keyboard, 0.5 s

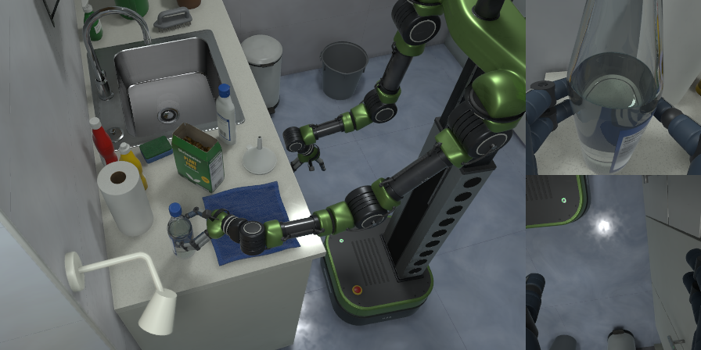R 208 1658 1191, 0 100 0, -98 0 -19, 126, tips 0 -75 146, 12 74 147, -12 74 147. L -223 1293 702, -94 35 -3, -3 0 100, 65, tips 0 41 145, 12 -41 147, -12 -42 146. Camera 2462, 1 82 58, 100 -1 0

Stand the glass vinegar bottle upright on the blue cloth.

L> r1 w1 x15
